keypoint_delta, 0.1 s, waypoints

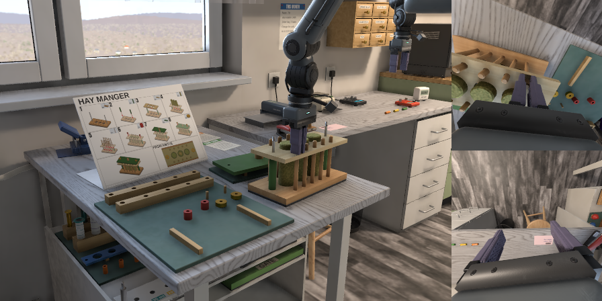R 739 211 1823, 0 100 0, -70 0 -71, 94. L 202 353 1126, 0 100 1, -68 0 -73, 11. Base. Camera 1253, 0 30 95, 100 0 0

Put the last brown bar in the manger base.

R500500500 L500501501494499490507500505 B500500500
